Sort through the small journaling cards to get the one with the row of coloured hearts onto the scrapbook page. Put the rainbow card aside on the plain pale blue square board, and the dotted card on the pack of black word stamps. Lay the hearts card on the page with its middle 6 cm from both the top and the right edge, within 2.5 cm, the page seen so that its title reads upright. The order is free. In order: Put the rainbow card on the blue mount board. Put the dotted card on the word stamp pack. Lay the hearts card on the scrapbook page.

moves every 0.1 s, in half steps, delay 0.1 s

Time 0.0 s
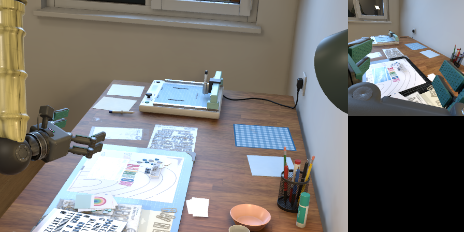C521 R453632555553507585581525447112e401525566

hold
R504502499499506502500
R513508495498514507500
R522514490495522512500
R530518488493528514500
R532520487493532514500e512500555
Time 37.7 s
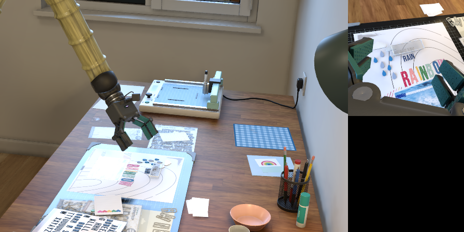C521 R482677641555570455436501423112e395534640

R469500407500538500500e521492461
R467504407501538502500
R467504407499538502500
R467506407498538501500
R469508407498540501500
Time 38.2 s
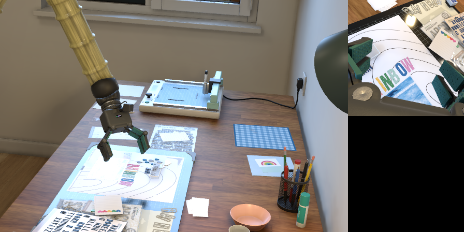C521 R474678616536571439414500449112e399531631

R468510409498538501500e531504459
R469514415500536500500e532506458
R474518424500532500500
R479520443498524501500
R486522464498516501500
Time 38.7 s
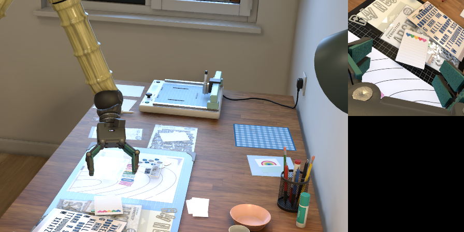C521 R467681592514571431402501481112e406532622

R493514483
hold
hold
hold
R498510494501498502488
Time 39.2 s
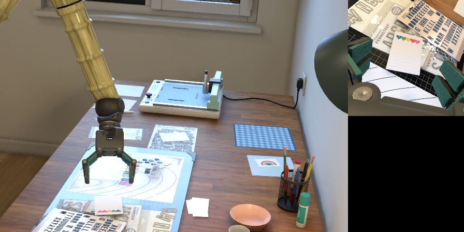C521 R465684587509571430401500488112e410534622

R495520489501494502475
R495524489500492500500
R496520493500494500500
R499516496
R499514498500498500500
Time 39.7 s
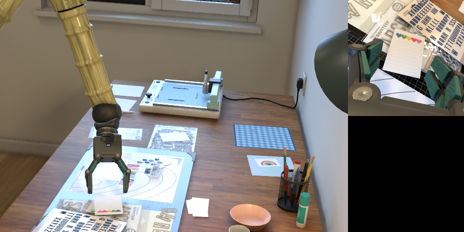C521 R464689585511571430401499483087e412537624

R500510500
hold
R500500500
R500500500500500500486
hold
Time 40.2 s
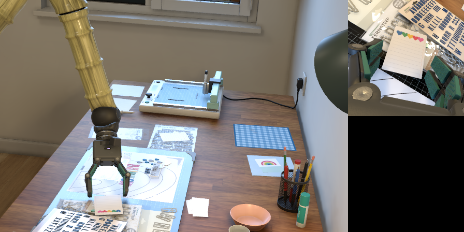C521 R464691585512571430402499482087e413539626

hold
hold
hold
hold
hold
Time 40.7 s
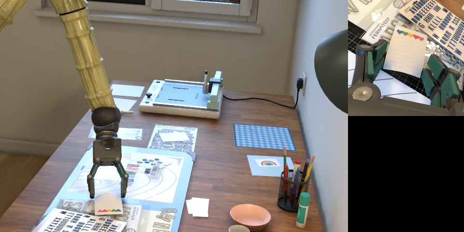C521 R464691585512571430402499482073e413539626

hold
R499476496e486482477
R500450492
R500428477
R505418464
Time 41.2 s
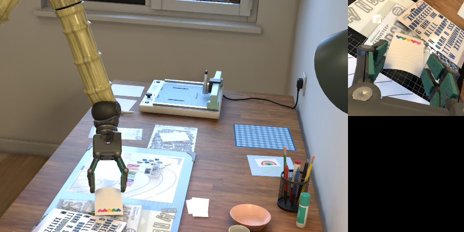C521 R464684583512571430402499482073e410535622

R510424444e455452429
R510434429500502500500e462460427
R511436431e460466436
R509436448e458470451
R503458472
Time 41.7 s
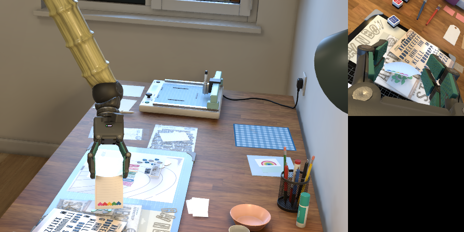C521 R467665568512571431401500483073e398523604

hold
hold
hold
hold
hold
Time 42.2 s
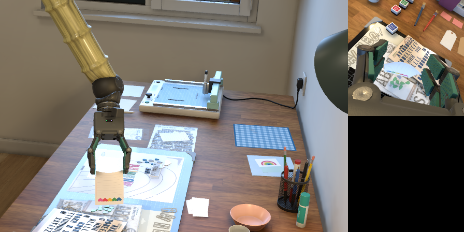C521 R468661565512571430401500483073e394521600

R513494509500490500500
R525490518500480500500
R534488526500470500500
R542492532500464500500
R545496536500462500500e492496502
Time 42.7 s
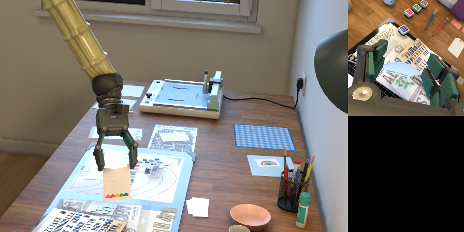C521 R474659570523571433406499467073e393520601

R547498535500460500500e496498499
R547498535502460499500e496498501
R547498537501460498500e499498502
R545500538499460498500
R545502536500460500500
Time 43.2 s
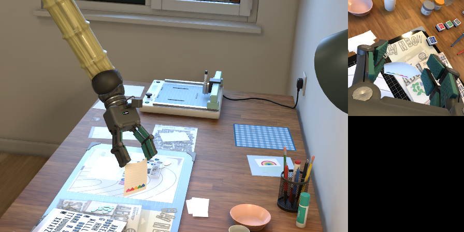C521 R486659580546571446424500435073e392519602

R547502535502460499500
R547502535502460499500e509504479
R545504538499460498500e516504467
R545504538501460498500e521506453
R547506537502460499500e527508437
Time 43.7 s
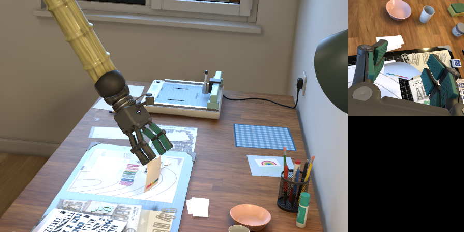C521 R498660590562571466452499412073e394520599

R545508536502462499500e532512423
R542510532502464499500e533518419
R539512531502466499500e533520419
R531514525499474498500e533522429
R521516515499482498500e529520445
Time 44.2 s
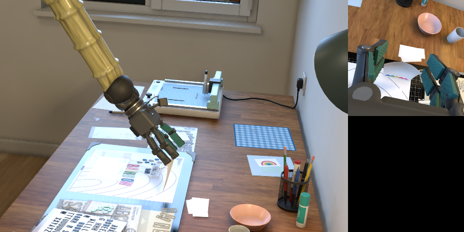C521 R509663599569571488483500401073e402524583

R509510510502490499500
R501502504
hold
R500500500
hold
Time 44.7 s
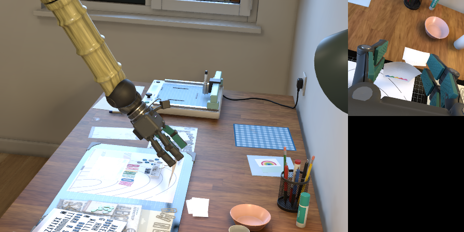C521 R511665601570571492489500401073e406527576

hold
hold
hold
hold
hold
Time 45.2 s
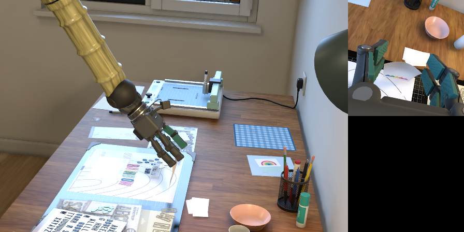C521 R511665601570571492489500401073e407527576

hold
R493512504
R483524507
R467526507
R448518507
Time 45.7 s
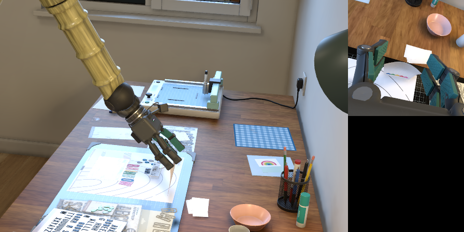C521 R508668601570571492489500401073e408528574

R437512510
R432516510
R440530508498502501500
R450546507
R467560507
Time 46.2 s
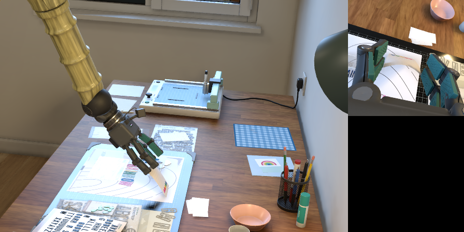C521 R492674603571570491488500401073e408528569

R478568504
R490564501
R494552500500498500519
R496528501
hold
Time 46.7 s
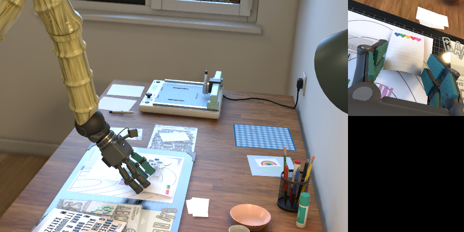C521 R488690604570571491488499401078e422539566

hold
hold
R500500500
hold
hold
hold
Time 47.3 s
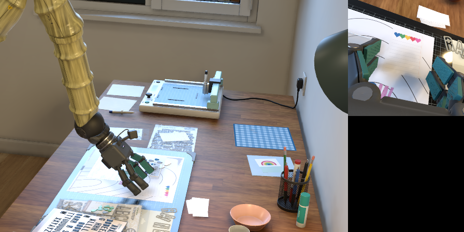C521 R488690604570570492489499401092e423540565

R504478501500500500511
R508454500500500500520e459466500
R514430498
R520420497
R520434499
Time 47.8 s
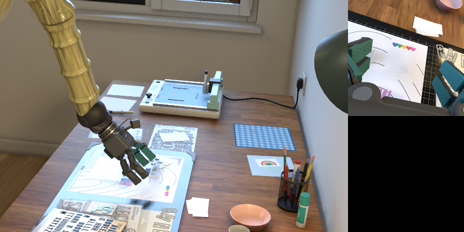C521 R491680603571570492489500401112e415534566

R513458501
R506480498
hold
R500498500
hold
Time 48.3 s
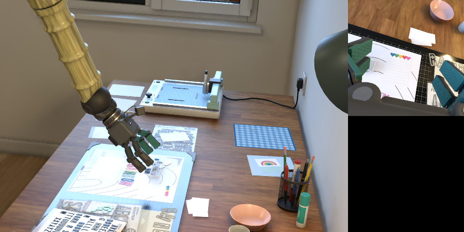C521 R493672603570571492489500401112e406527570

hold
hold
hold
hold
hold
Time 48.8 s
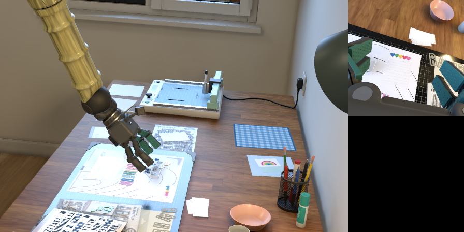C521 R493672603570570492489499401112e406527570

hold
hold
hold
hold
hold
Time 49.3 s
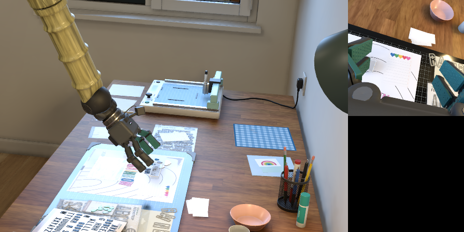C521 R493672603570570492489499401112e406527570

done
